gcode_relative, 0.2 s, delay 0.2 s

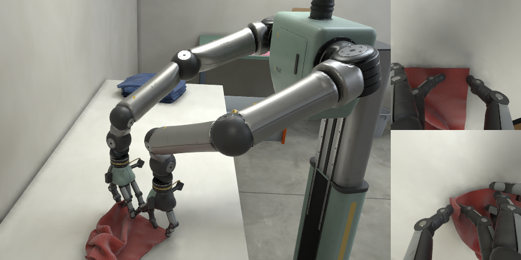R 634 -67 844, -1 -1 -100, -62 79 0, 2, tips 0 -12 146, 23 78 145, 0 7 147, -23 78 145. L 519 63 822, 0 0 -100, -58 82 0, 39, tips 0 29 145, 23 -99 132, 0 -28 147, -23 -103 129. Base. Camera 686 1075 1625, -23 -88 -41, -97 23 5

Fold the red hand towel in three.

T1 G91 G1 X-0.9 Y-0.7 Z0.4 A0.0 B0.0 C0.0 S0.0
T2 G91 G1 X-0.4 Y-1.6 Z-4.2 A0.0 B0.0 C0.0 S38.7
T2 M100 (middle) 0.0 5.0 -1.2
